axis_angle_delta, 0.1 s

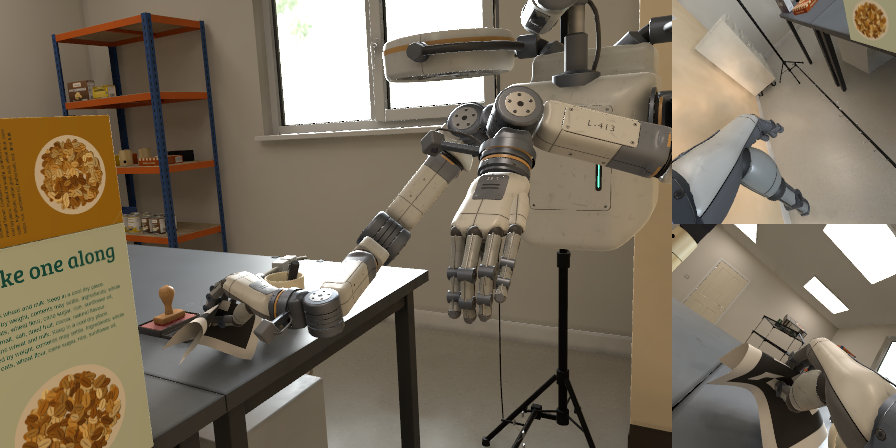R 470 -507 816, 1 -81 -59, -1 -59 81, 0, tips 16 43 122, 21 57 124, 5 57 125, -12 55 122, -28 57 109. L 531 -16 931, 0 0 -100, -100 0 0, 96, tips 15 12 123, 21 -106 124, 4 -106 125, -13 -107 122, -28 -104 102. Camera 1153 202 1136, -82 -54 -17, -54 84 -7

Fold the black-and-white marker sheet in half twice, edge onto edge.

right position: 0.0 -0.7 0.1; rotation: -0.96 0.29 0.03 0.4; thumb: 0.0 0.3 -0.1; index: 0.0 -0.3 -0.1; middle: 0.0 0.0 0.0; ring: 0.0 0.0 0.0; little: 0.0 0.0 0.0
left position: 0.0 0.0 0.0
